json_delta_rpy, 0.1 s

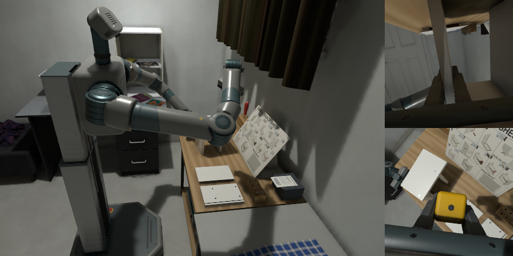R 648 55 389, 15 38 -91, 56 -79 -24, 42. L 542 239 123, 17 -99 0, 99 17 1, 16. Base. Camera 263 -1051 909, 15 86 -50, 99 -15 4

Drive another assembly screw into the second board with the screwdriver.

{"right": {"position": {"x": -3.8, "y": -23.5, "z": -0.5}, "rotation": {"roll": 1.5, "pitch": 1.3, "yaw": -1.5}, "grip": 0.25}, "left": {"position": {"x": 1.7, "y": -0.3, "z": 1.1}, "rotation": {"roll": 1.1, "pitch": -5.8, "yaw": 0.0}, "grip": 0.01}}
